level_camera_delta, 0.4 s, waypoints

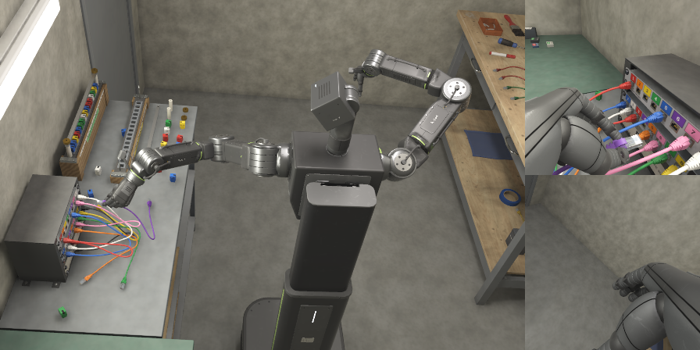R 465 1234 1714, 0 100 0, -2 0 100, 81, tips 13 -10 103, 18 89 104, 3 90 105, -11 90 102, -24 88 86. L -402 1393 1205, -69 72 7, 10 0 100, 3, tips 12 -28 104, 14 -48 105, 5 -38 53, -8 -34 48, -18 -34 43. Base. Camera 1588, 6 71 70, 100 -8 0

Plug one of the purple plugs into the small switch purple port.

R500500500500500500500 L446532431500500501497t503479492i503520491m500500500r500500500l500499499 B500500500
